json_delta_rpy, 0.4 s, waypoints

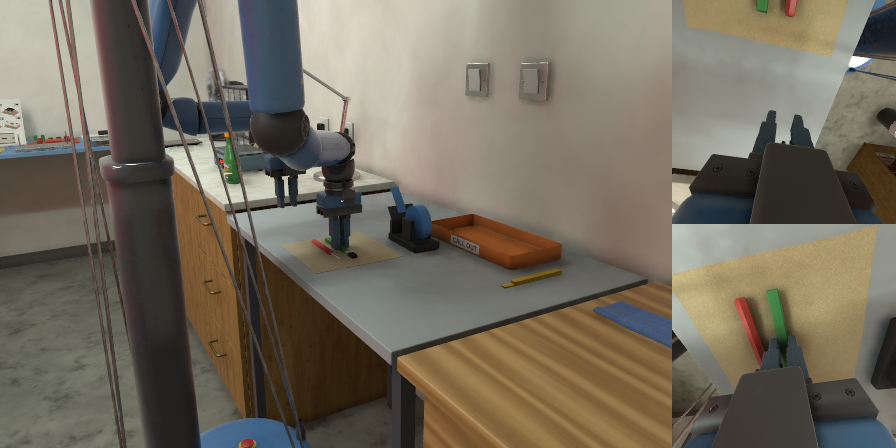R 311 19 18, 0 0 -100, 100 -1 0, 13. L 259 218 82, 0 0 -100, -100 1 0, 24. Base. Camera -231 -1085 426, 42 86 -28, 90 -44 -2

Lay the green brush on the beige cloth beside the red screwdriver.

{"right": {"rotation": {"roll": 0.3, "pitch": -0.1, "yaw": -0.4}, "grip": 0.30}, "left": {"position": {"x": -0.3, "y": 0.4, "z": -0.9}}, "base": {"forward": 0.4, "left": 0.5, "turn_left": 0.0}}
